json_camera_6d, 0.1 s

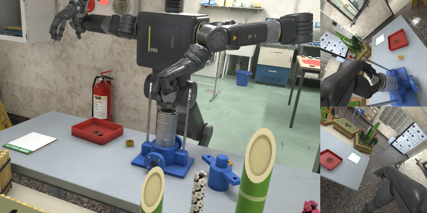R -386 -295 1218, -7 95 31, -50 24 -83, 96, tips 15 -12 123, 21 106 124, 4 106 125, -13 107 122, -28 104 102. L 27 -9 846, -7 99 15, 100 6 5, 17, tips 16 -32 123, 24 -65 125, 6 -63 125, -10 -43 56, -22 -42 51. Base. Camera 455, 7 -95 -31
{"right": {"position": [-0.386, -0.295, 1.218], "rotation": [0.864, 0.218, -0.455, -0.499, 0.237, -0.834], "gripper": 0.096, "thumb": [0.015, -0.012, 0.123], "index": [0.021, 0.106, 0.124], "middle": [0.004, 0.106, 0.125], "ring": [-0.013, 0.107, 0.122], "little": [-0.028, 0.104, 0.102]}, "left": {"position": [0.027, -0.009, 0.846], "rotation": [-0.039, -0.152, 0.988, 0.997, 0.060, 0.049], "gripper": 0.017, "thumb": [0.016, -0.032, 0.123], "index": [0.024, -0.065, 0.125], "middle": [0.006, -0.063, 0.125], "ring": [-0.010, -0.043, 0.056], "little": [-0.022, -0.042, 0.051]}, "base": [0.000, 0.000, 0.000]}

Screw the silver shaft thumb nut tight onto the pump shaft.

{"right": {"position": [-0.386, -0.295, 1.219], "rotation": [0.864, 0.217, -0.455, -0.499, 0.238, -0.834], "gripper": 0.096, "thumb": [0.015, -0.012, 0.123], "index": [0.021, 0.106, 0.124], "middle": [0.004, 0.106, 0.125], "ring": [-0.013, 0.107, 0.122], "little": [-0.028, 0.104, 0.102]}, "left": {"position": [0.027, -0.007, 0.846], "rotation": [0.322, -0.121, 0.939, 0.939, 0.170, -0.300], "gripper": 0.002, "thumb": [0.017, -0.049, 0.117], "index": [0.023, -0.054, 0.122], "middle": [0.006, -0.055, 0.121], "ring": [-0.011, -0.044, 0.055], "little": [-0.021, -0.041, 0.051]}, "base": [0.000, 0.000, 0.001]}
